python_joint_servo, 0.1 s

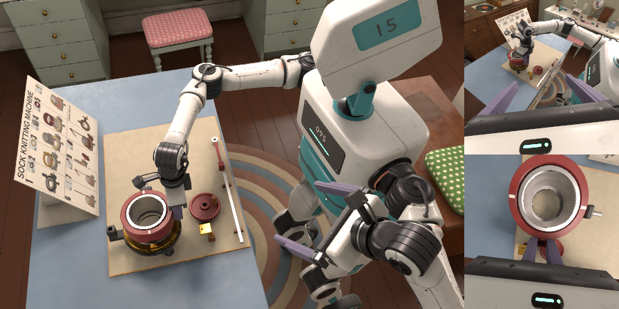R joints 95 13 -88 69 -89 94 65, 549 -53 125, 5 -1 -100, -14 -99 0, 19. L joints 91 71 -31 107 -46 97 4, 338 228 430, 22 -73 -64, -86 -45 22, 128. Torso joints 362. Base. Camera 612 559 1161, -22 -57 -79, -93 38 -2
right.servo_j([1.663, 0.219, -1.529, 1.203, -1.552, 1.641, 1.129])
right.gripper.move(0.019)
left.servo_j([1.581, 1.240, -0.546, 1.864, -0.802, 1.696, 0.062])
left.gripper.move(0.128)
torso.move(0.362)
base.move(0.000, 0.000, 0.000)

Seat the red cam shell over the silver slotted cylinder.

right.servo_j([1.637, 0.235, -1.545, 1.246, -1.585, 1.602, 1.154])
right.gripper.move(0.000)
left.servo_j([1.580, 1.243, -0.545, 1.867, -0.800, 1.695, 0.062])
